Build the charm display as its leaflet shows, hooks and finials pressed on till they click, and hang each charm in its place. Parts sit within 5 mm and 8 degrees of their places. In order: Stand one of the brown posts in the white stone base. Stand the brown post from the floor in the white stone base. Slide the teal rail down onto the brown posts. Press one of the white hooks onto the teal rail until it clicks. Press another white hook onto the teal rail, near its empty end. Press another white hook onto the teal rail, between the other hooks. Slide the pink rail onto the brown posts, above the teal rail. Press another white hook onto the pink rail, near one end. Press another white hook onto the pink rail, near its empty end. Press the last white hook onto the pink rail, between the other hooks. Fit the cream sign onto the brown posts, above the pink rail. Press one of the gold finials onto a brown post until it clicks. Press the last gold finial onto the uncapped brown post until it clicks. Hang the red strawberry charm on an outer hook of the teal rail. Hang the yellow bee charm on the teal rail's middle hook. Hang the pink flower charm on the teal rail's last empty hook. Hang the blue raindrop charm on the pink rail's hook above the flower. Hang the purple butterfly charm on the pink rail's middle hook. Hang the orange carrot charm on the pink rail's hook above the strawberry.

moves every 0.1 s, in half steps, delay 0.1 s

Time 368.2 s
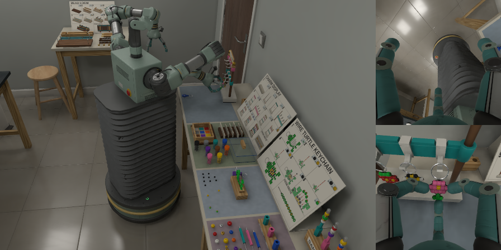C537 R565746679587549504481540410033t500474632i522513632m481512632e542666637 L448708736500600500600500494142t500582646i571459647m429459647e380655752

R503504498
R506506498
R508508497
R508508497t500503498i497496498
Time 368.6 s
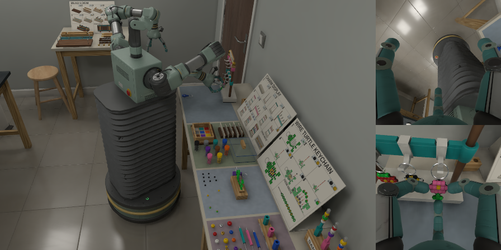C537 R566747679587549504482540410033t500474633i522513632m480511632e542667637 L448708736500600500600500494142t500582646i571459647m429459647e380655752

R505508496
hold
R500502497m501500500
hold
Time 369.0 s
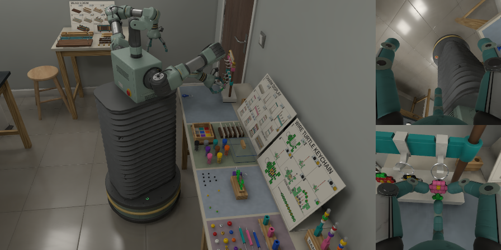C537 R567749679587549504482540410033t500474632i522513632m480511632e543668637 L448708736500600500600500494142t500582646i571459647m429459647e380655752

hold
hold
Rt500502499i498497499
Rt500501500i499499500
Rt500499500i501500500m499500500
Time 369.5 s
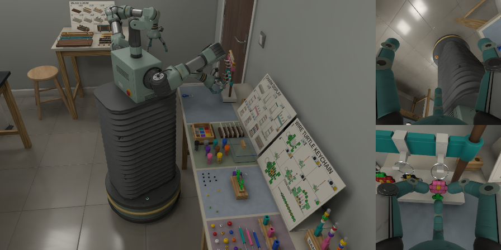C537 R567749679587549504482540410033t500474633i522513632m480511632e543668637 L448708736500600500600500494142t500582646i571459647m429459647e380655752

Rt500498500i502501500m498501500
Rt500496500i503502500m496502500
Rt500495500i504502500m496503500
Rm494504500
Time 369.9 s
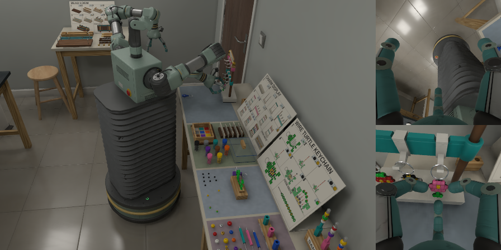C537 R567749679587549504482540410039t500471633i524514632m478513632e543668637 L448708736500600500600500494142t500582646i571459647m429459647e380655752

hold
hold
Ri501501500m498501501
hold
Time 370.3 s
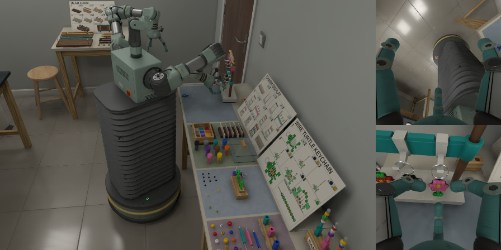C537 R567749679587549504482540410047t500468633i527516633m473516632e543668637 L448708736500600500600500494142t500582646i571459647m429459647e380655752

hold
hold
R482488496
R465478496
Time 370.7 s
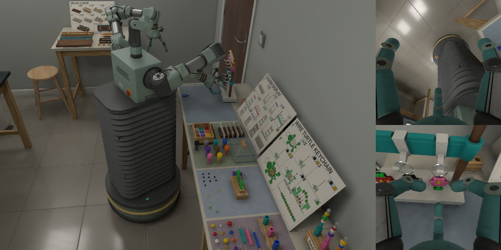C537 R567749679587549504482540410048t500468633i528516633m472516633e543668637 L448708736500600500600500494142t500582646i571459647m429459647e380655752

R448468497501500504500
R440462497502500509500
R430454497501502522500
R420446497501502532500
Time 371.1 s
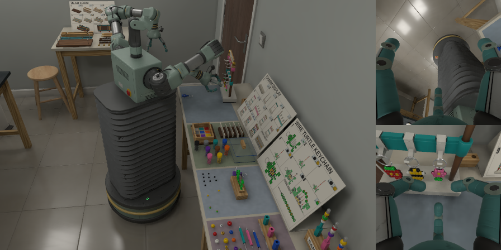C537 R557743678585553504480539410048t500468633i528516633m472516633e540663638 L448708736500600500600500494142t500582646i571459647m429459647e380655752

R412438496501502542500
R406436498501502544500
R402438499502502546500
R401446502500504547500
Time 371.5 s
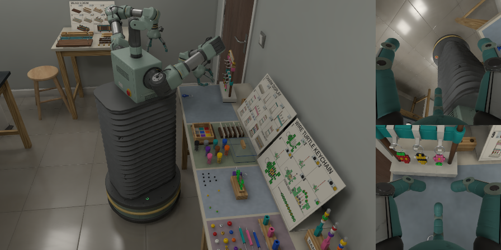C537 R541734678570572503470533411048t500468633i528516633m472516633e541656632 L448708736500600500600500494142t500582646i571459647m429459647e380655752

R397460502500504547500
R395478504500504547500
R394506505500502547500
R399530506500504547500
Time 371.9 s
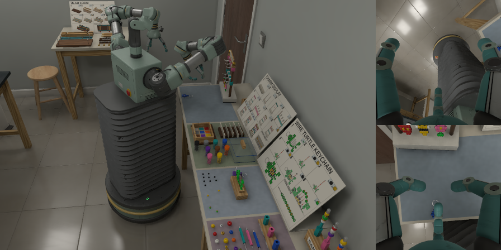C537 R523730679548588502460524411048t500468633i528516633m472516633e543657631 L448708736500600500600500494142t500582646i571459647m429459647e380655752

R411556504500504547500
R424572505500504547500
R438586504500504547500
R450594503500504547500
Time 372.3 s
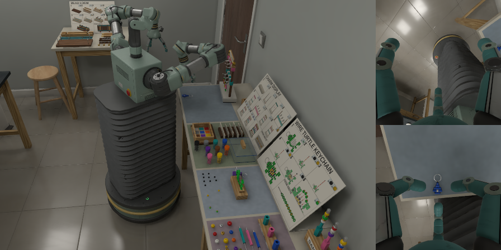C537 R510739680526597501454513412048t500468633i528516633m472516633e545668633 L448708736500600500600500494142t500582646i571459647m429459647e380655752

R463588500501504542500
R474576499501502534500
R486546498501502522500
R493522498
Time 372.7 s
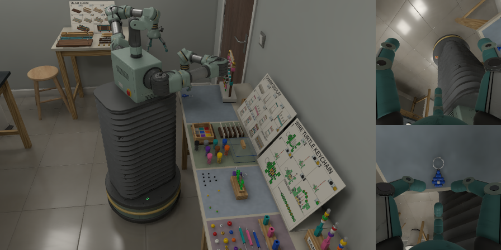C537 R502755680501600500451501413048t500468633i528516633m472516633e550690630 L448708736500600500600500494142t500582646i571459647m429459647e380655752

hold
R499498498500500500500
R500498497
hold
R500508497500498500500
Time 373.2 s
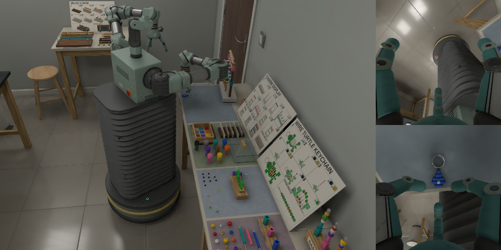C537 R502756680500600500450500413048t500468633i528516633m472516633e551691630 L448708736500600500600500494142t500582646i571459647m429459647e380655752

R502524496500496500500
R502538496500494500500
R500544497
R500540497
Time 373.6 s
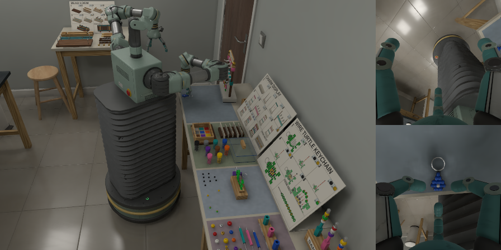C537 R503761680500600500453500412048t500468633i528516633m472516633e551694630 L448708736500600500600500494142t500582646i571459647m429459647e380655752

R500534497
R499528498
R500522497
R499514498
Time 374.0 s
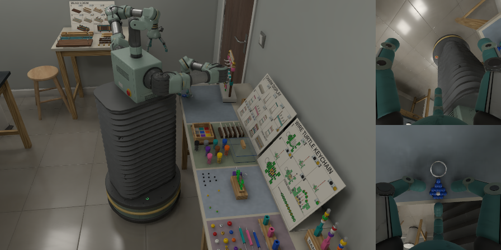C537 R503767680500600500453500412048t500468633i528516633m472516633e550698630 L448708736500600500600500494142t500582646i571459647m429459647e380655752

hold
R499502498
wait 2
Rt500505500i496497500m504497500
hold
